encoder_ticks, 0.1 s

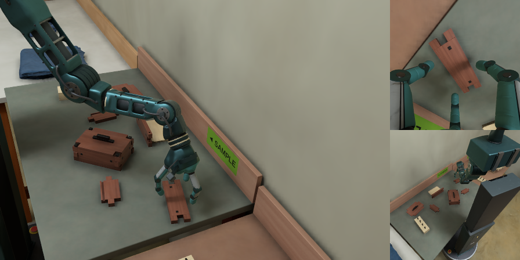R joints 19 29 62 -23 -57 -143, 557 -206 51, 0 0 -100, -65 76 0, 95, tips 0 -56 153, 48 28 153, -48 28 153. Torso joints 811. Base. Camera 513 -1072 860, 7 82 -56, 100 -4 7
2269,2374,2757,1791,1400,418,95,0,-56,153,48,28,153,-48,28,153,811,0,0,2048

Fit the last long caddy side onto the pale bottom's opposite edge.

2269,2376,2744,1788,1410,423,95,0,-56,153,48,27,153,-48,27,153,811,0,0,2048
